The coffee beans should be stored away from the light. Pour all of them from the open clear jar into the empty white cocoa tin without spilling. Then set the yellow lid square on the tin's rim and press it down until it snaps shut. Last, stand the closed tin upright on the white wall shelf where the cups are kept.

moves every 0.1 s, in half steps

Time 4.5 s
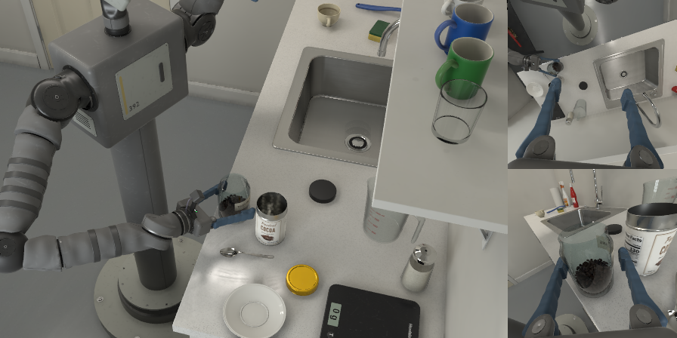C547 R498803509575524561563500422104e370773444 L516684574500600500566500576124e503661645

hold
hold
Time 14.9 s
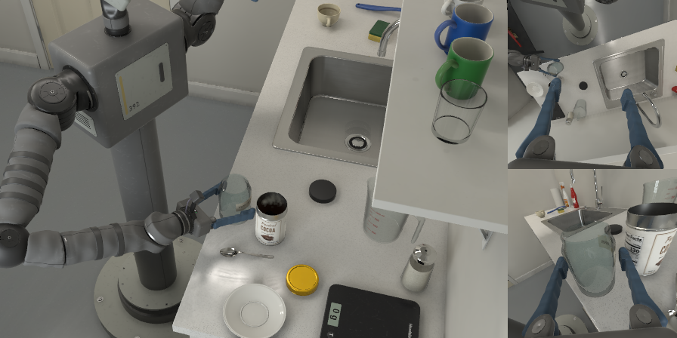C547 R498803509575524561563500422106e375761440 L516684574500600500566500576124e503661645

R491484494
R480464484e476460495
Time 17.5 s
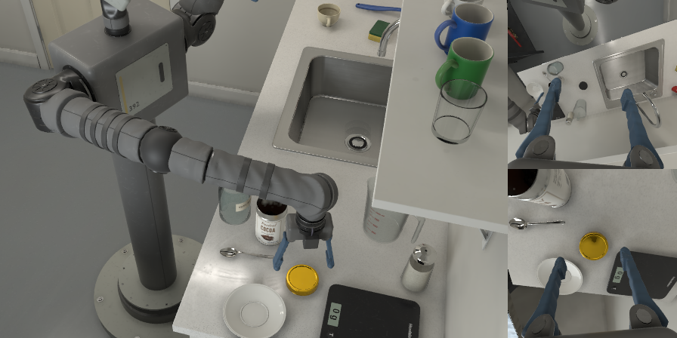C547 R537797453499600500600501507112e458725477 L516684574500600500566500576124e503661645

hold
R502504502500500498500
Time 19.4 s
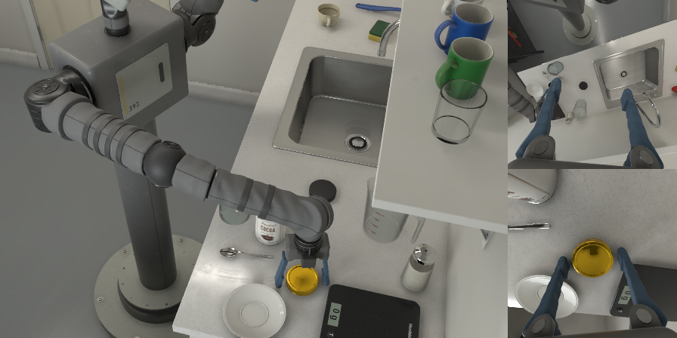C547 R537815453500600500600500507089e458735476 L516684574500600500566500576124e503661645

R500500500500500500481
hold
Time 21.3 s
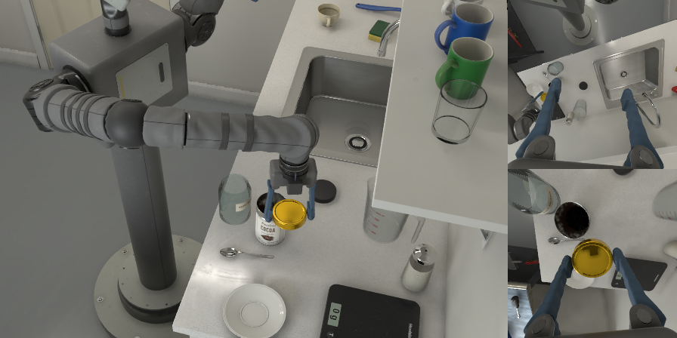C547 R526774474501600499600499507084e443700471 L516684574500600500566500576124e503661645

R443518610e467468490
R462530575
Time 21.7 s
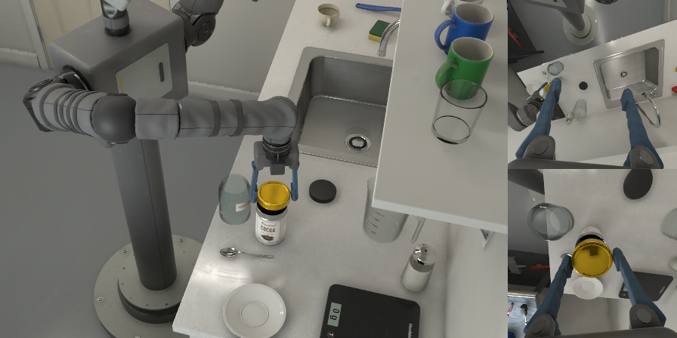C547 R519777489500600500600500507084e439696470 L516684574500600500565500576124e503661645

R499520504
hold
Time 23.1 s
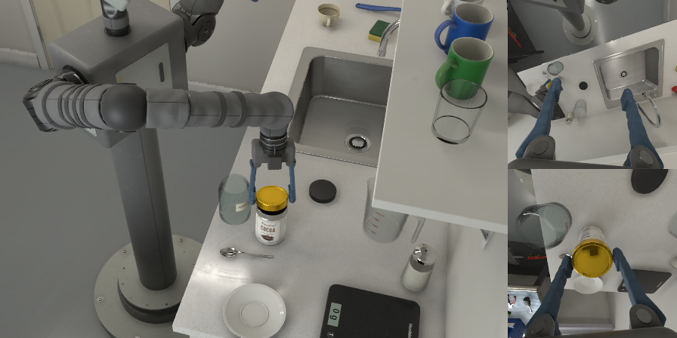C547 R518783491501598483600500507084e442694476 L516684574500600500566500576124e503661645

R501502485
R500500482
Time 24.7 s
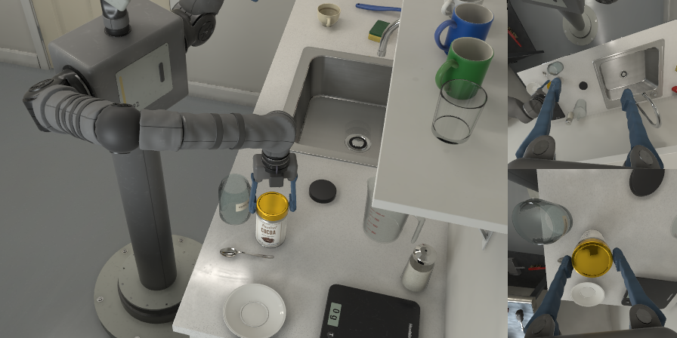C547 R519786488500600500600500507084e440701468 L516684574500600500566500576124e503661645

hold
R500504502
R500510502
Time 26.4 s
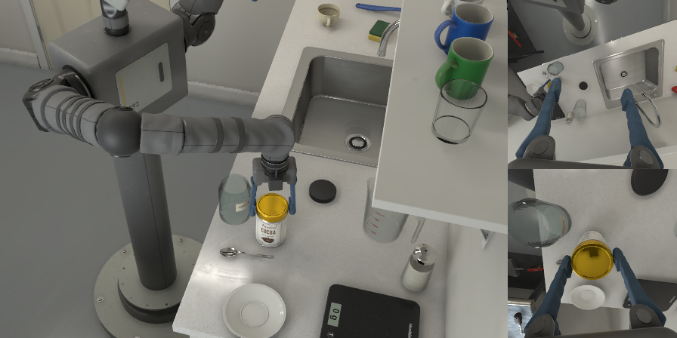C547 R519789488500600500600500506084e440703467 L516684574500600500565500576124e503661645

R500502500
hold
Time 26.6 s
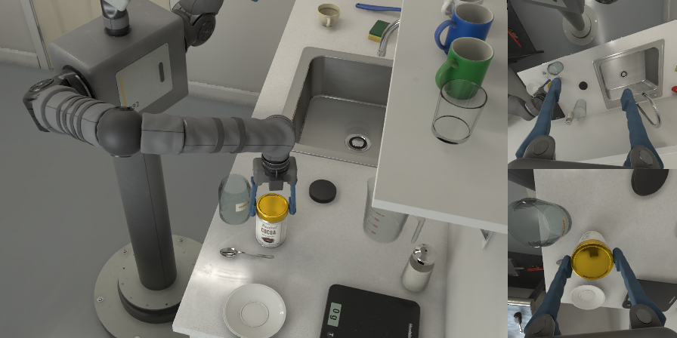C547 R519789488500600500600500507084e441702467 L516684574500600500565500576124e503661645

hold
R500500500
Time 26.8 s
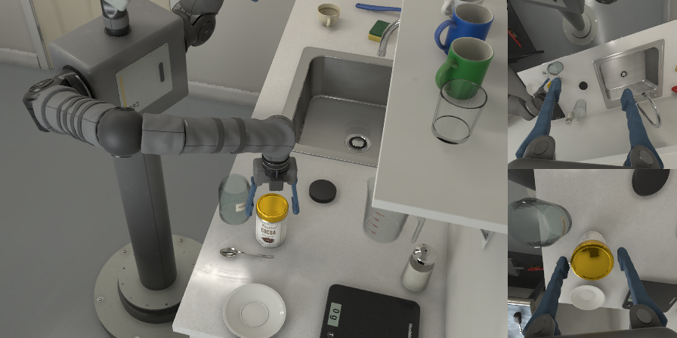C547 R519789488500600500600500507110e441703467 L516684574500600500565500576124e503661645

hold
R500494500
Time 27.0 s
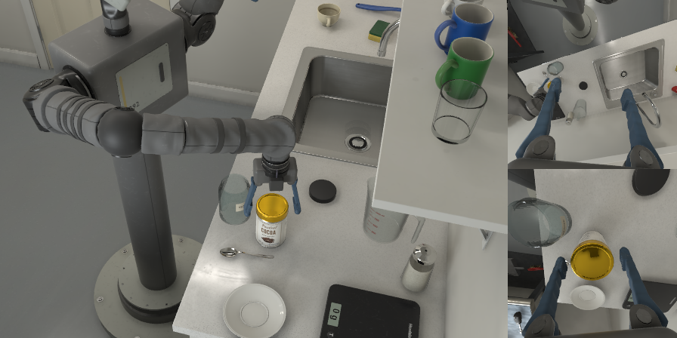C547 R519789488500600500600500507110e441703467 L516684574500600500566500576124e503661645

R500478500
R500456498502502500500
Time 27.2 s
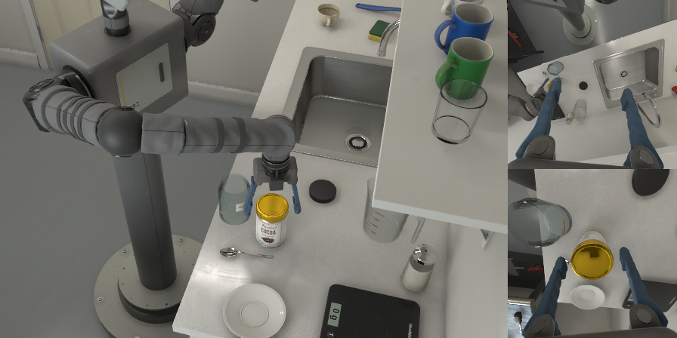C547 R519789488499600500600501507110e441702468 L516684574500600500566500576124e503661645

R494426491512506500500
R486408482527514501506
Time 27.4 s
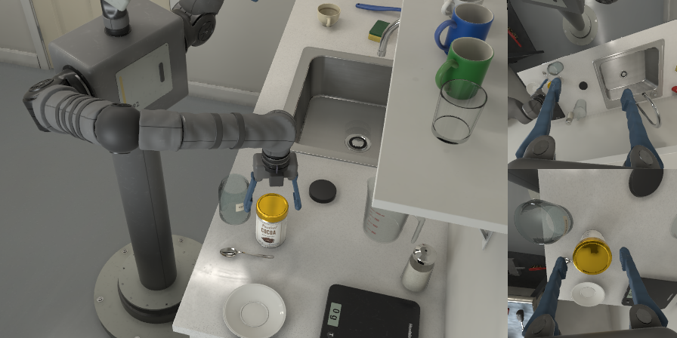C547 R518783488500600501600500506110e439700468 L516685574500600500566500576124e503661645

R477422468545524499500
R469450459561532498509
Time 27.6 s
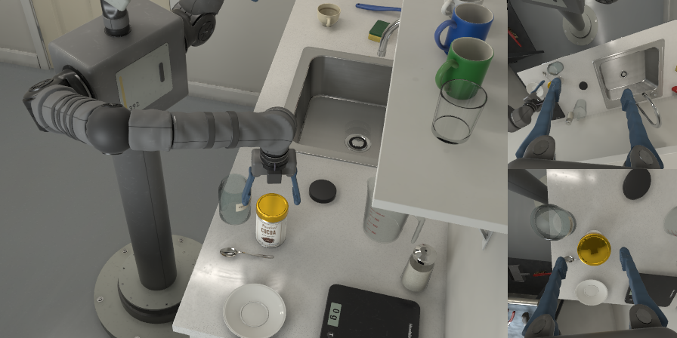C547 R517775486500599512600500501110e435699465 L516684574500600500566500576124e503661645

R466480452572536494500
R468494451576540491500
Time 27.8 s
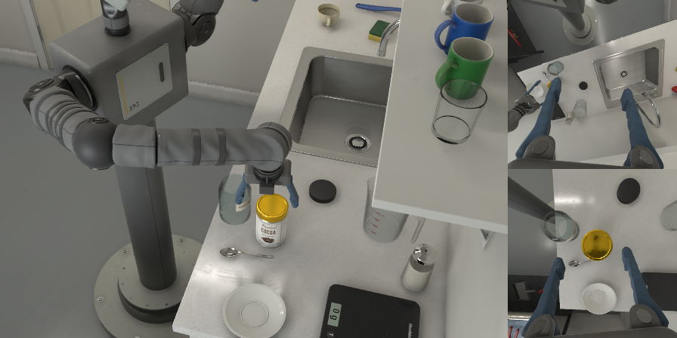C547 R514773482504595531600500490119e428705457 L516685574500600500565500576124e503661645

R469506455577540487500
R472516463576540483497e397608423
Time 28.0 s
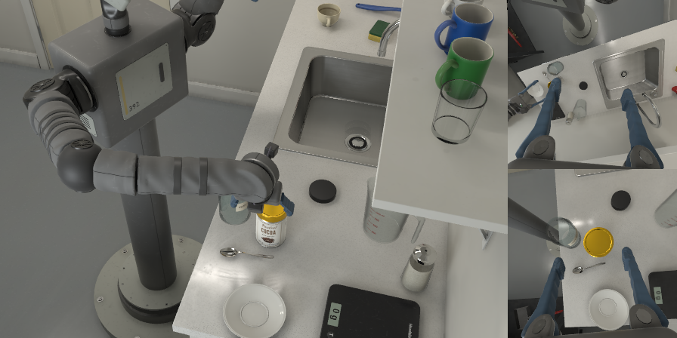C547 R511773478511586550598500478119e421713450 L516684574500600500566500576124e503661645

R476532470573540477500
R479544478572540473491
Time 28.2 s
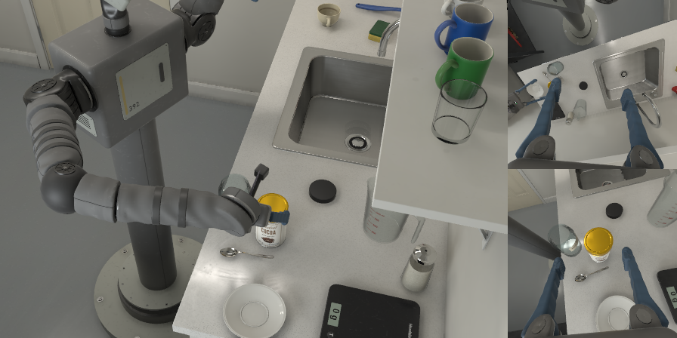C547 R509775475523572565595500467119e412722444 L516684574500600500566500576124e503661645

R483558485571540467500
R484568489568540464494
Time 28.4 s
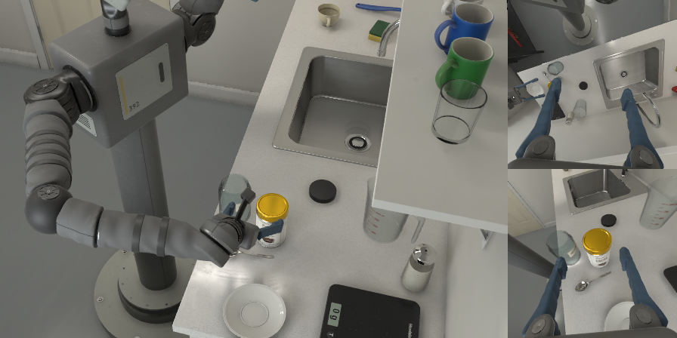C547 R508779474536555575590500457110e402734439 L516684574500600500566500576124e503661645

R486574491564538463500
R486570493556536464500
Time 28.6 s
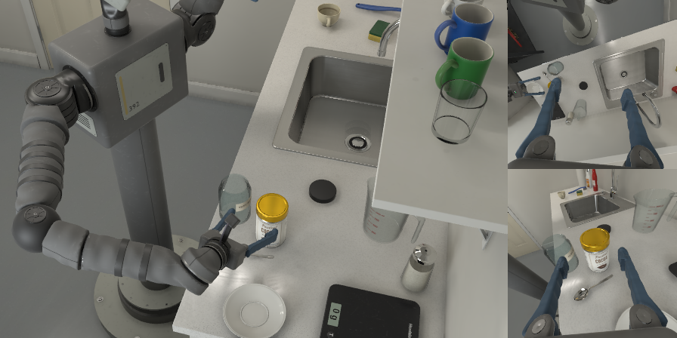C547 R507785473550536579585500447104e394747438 L516684574500600500566500576124e503661645

R491558494543530469500
R493540493530522478500e460574512
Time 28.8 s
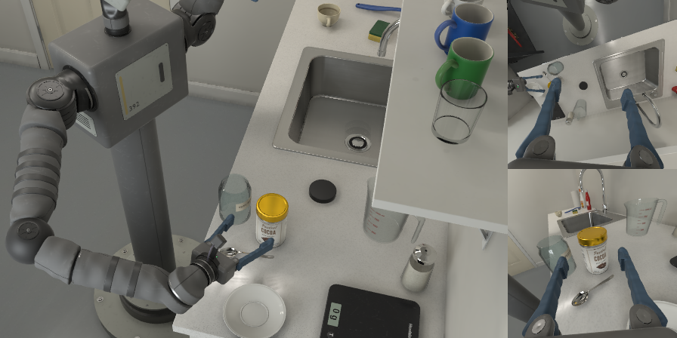C547 R506791473560519578579500439104e387757439 L516684574500600500566500576124e503661645

R495522497518512486500
R498512498511506492500
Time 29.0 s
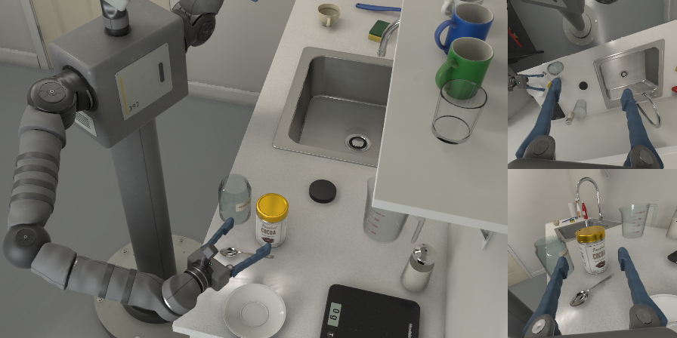C547 R505793472564511576576500435104e385761440 L516684574500600500566500576124e503661645

R500506500
hold
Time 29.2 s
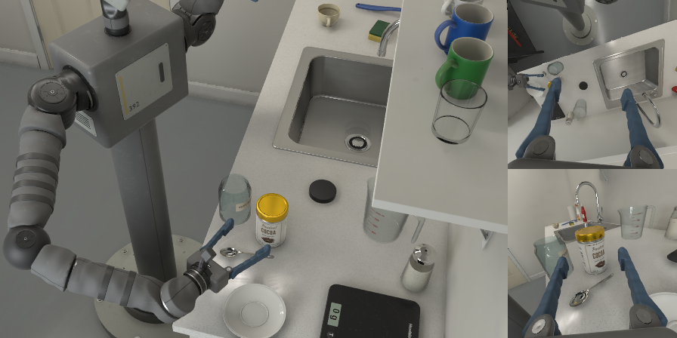C547 R505794472565509575576500434104e385763440 L516684574500600500566500576124e503661645

hold
hold
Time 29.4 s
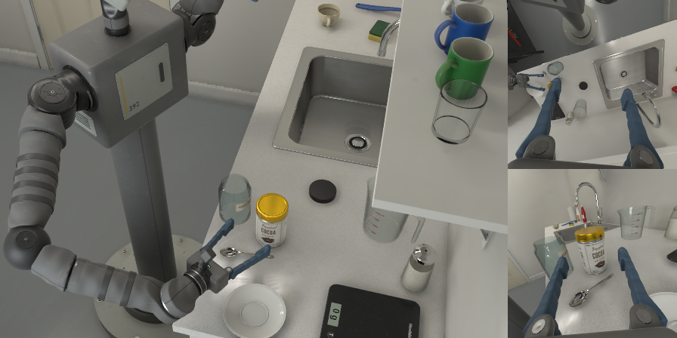C547 R505794472565508575575500434104e385763440 L516684574500600500566500576124e503661645

R511504514
R524510528
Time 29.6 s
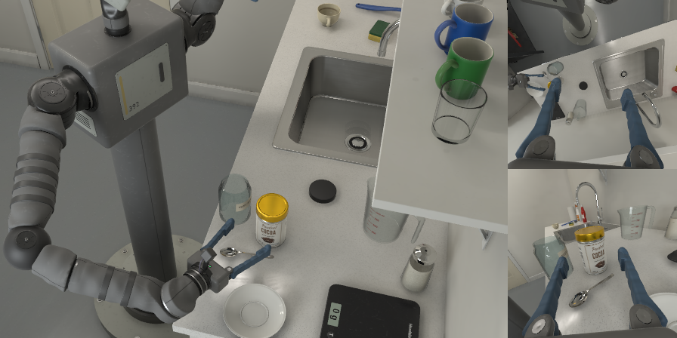C547 R506794473565508575576500434104e385763440 L516684574500600500566500576124e503661645

R540518547
R553522559
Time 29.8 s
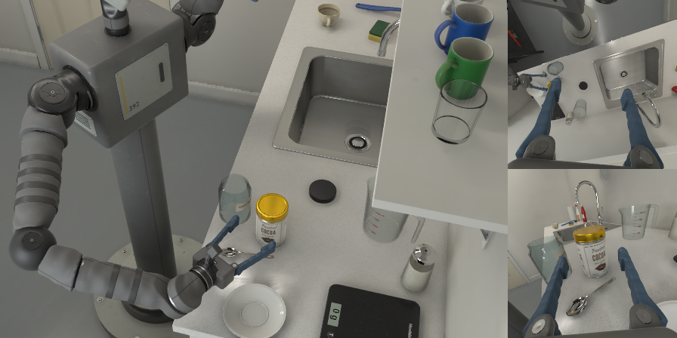C547 R509796477565509575576500435104e387764441 L516684574500600500565500576124e503661645

R561524567
R563524569e556522513
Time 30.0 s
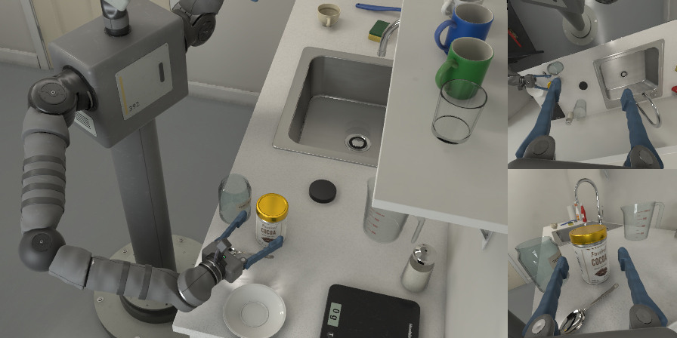C547 R514798483565508576576500435104e392767442 L516684574500600500566500576124e503661645

R553522561e549516512
R542518545
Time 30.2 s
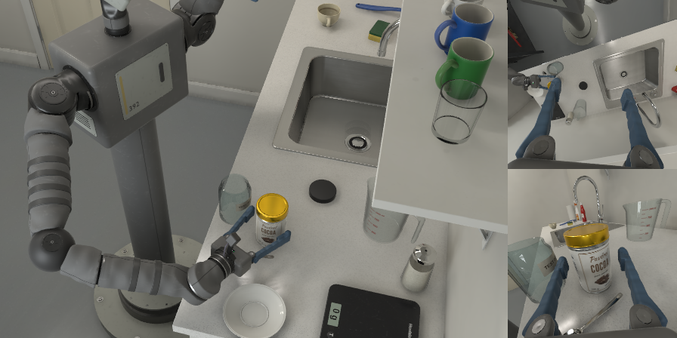C547 R519800488565508576576500435104e396768443 L516685574500600500566500576124e503661645

R524510526
hold
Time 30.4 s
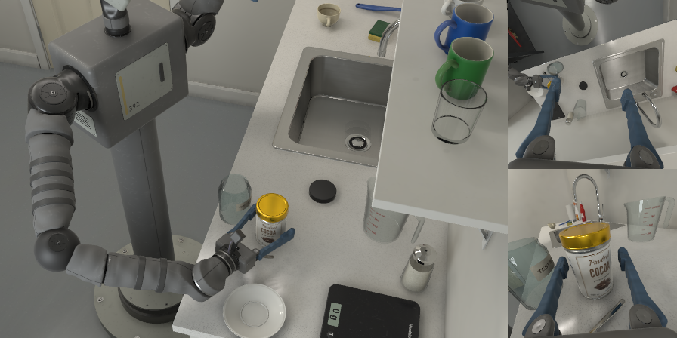C547 R521801490565508575576500435104e399769444 L516685574500600500566500576124e503661645

hold
R500500502500500500462
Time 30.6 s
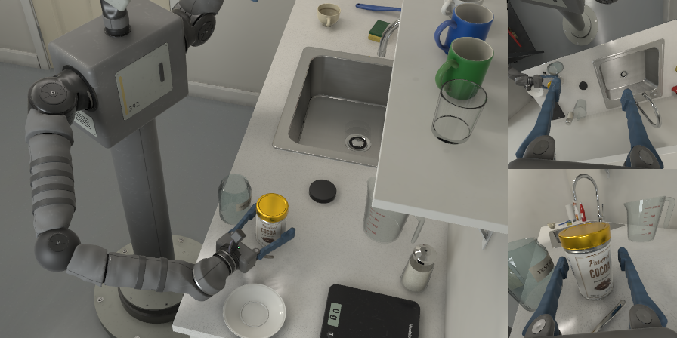C547 R521801490565509575576500435104e399769444 L516684574500600500566500576124e503661645

hold
hold
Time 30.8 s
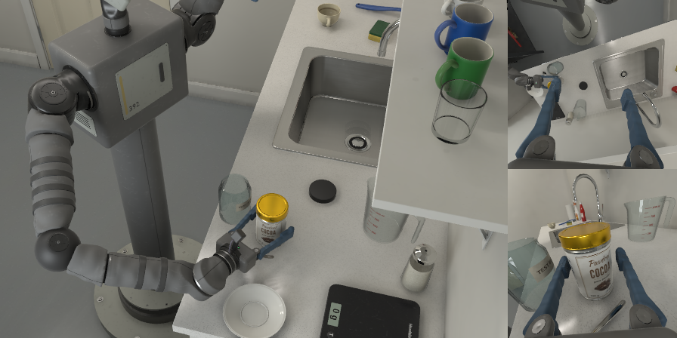C547 R521801490565509575576500435083e399770444 L516684574500600500566500576124e503661645

hold
hold
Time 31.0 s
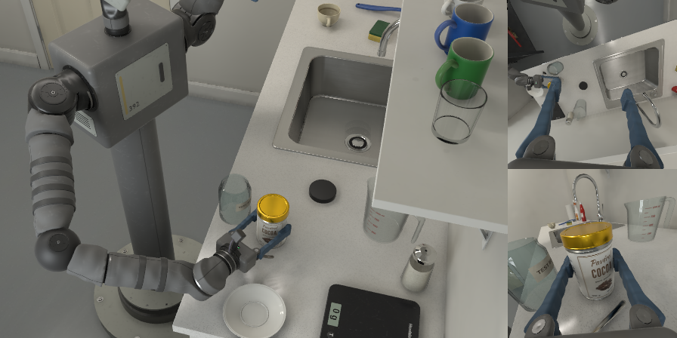C547 R521801490565508575576500435074e399770444 L516684574500600500566500576124e503661645

hold
hold
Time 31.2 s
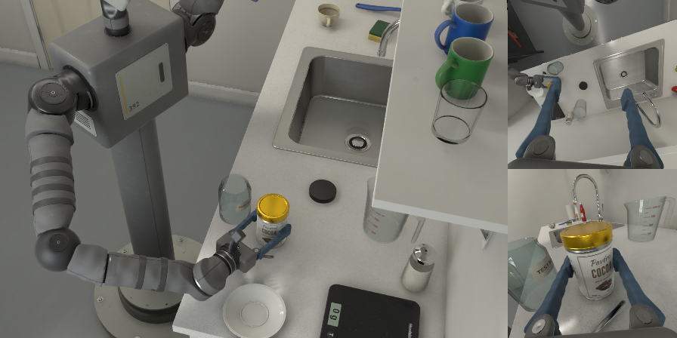C547 R521801490565508575576500435074e399770444 L516684574500600500565500576124e503661645

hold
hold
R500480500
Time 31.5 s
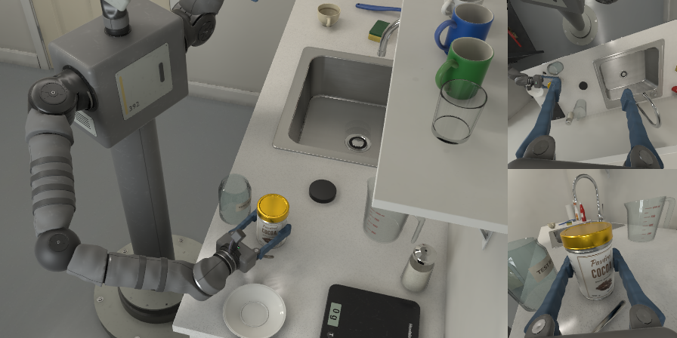C547 R521801490565508575576500435074e399770444 L516684574500600500565500576124e503661645

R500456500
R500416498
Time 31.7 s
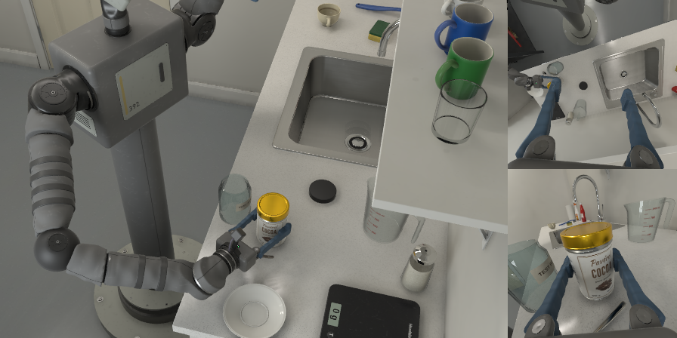C547 R521798490565508575576500435074e399768443 L516685574500600500566500576124e503661645

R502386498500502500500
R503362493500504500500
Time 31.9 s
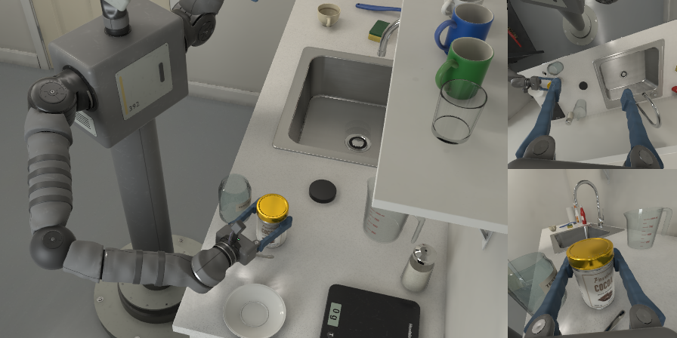C547 R521790490566509575575500434076e397764442 L516685574500600500566500576124e503661645

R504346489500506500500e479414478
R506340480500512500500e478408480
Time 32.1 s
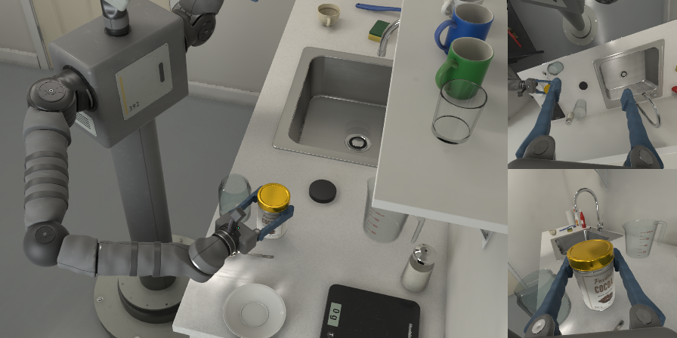C547 R522778490567509574574500433076e396758440 L516685574500600500566500576124e503661645

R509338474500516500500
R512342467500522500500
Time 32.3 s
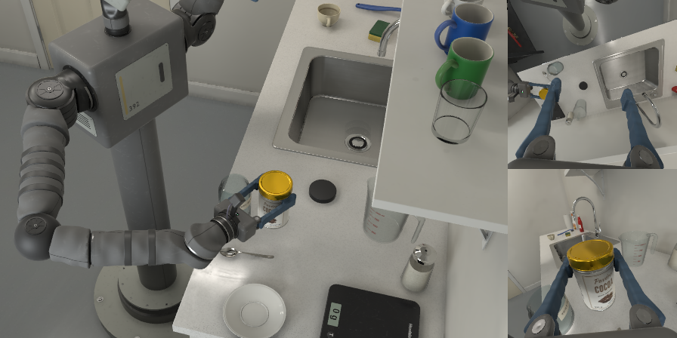C547 R522764487570509571571500430076e394750438 L516685574500600500566500576124e503661645

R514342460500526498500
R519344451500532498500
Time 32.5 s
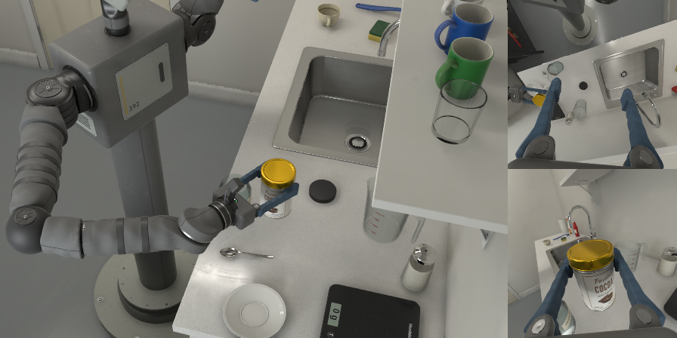C547 R523751484575509566566500425076e391743438 L516685574500600500566500576124e503661645

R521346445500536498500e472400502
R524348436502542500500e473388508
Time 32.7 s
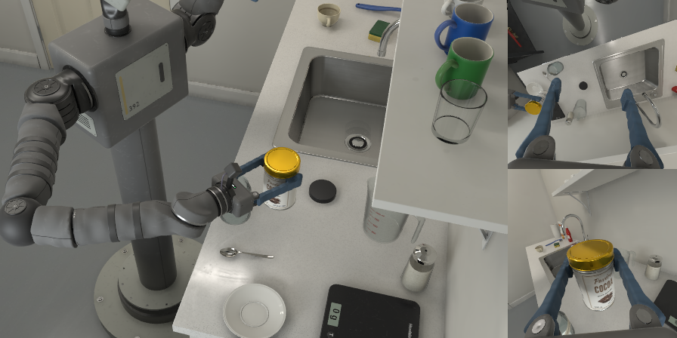C547 R525738480581509558559500419075e389735438 L516685574500600500566500576124e503661645

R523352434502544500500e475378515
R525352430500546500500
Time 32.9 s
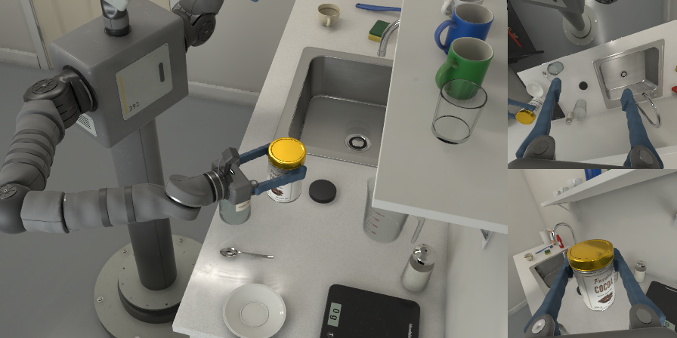C547 R527726475587509548548500412075e387725438 L516685574500600500566500576124e503661645

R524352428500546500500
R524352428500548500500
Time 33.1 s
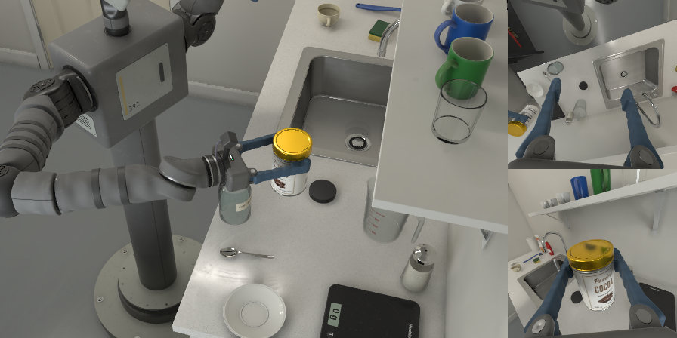C547 R529714469593509536537500407075e386714441 L516685574500600500566500576124e503661645

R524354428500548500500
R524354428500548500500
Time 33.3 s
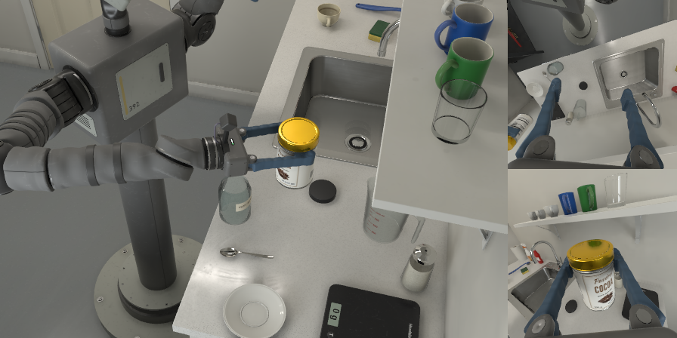C547 R532702463597509524524501403075e385701446 L516685574500600500565500576124e503661645

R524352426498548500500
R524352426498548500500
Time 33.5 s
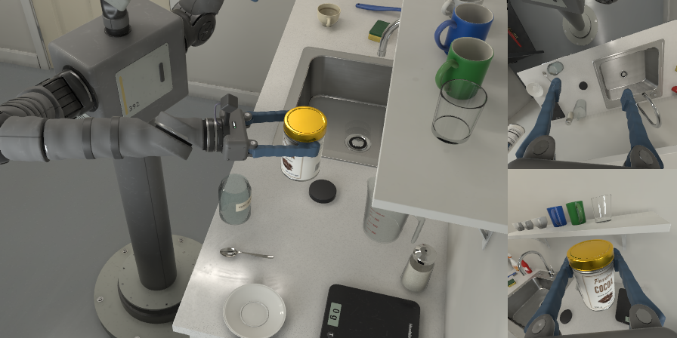C547 R534690457599509511511501401075e386688453 L516685574500600500566500576124e503661645

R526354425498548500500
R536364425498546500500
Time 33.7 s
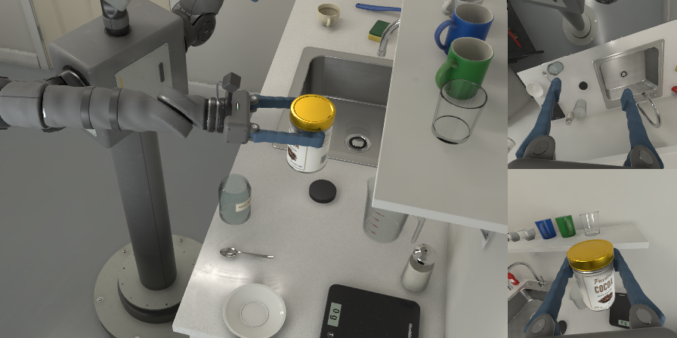C547 R536678451600509498498501400075e388676463 L516684574500600500566500576124e503661645

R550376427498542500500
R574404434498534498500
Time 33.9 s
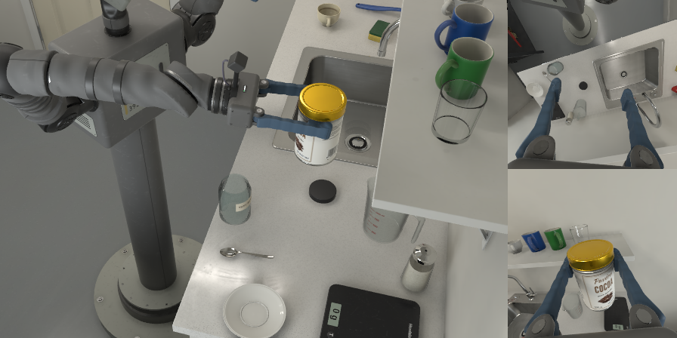C547 R539667444599509486486500401075e394667474 L516684574500600500566500576124e503661645

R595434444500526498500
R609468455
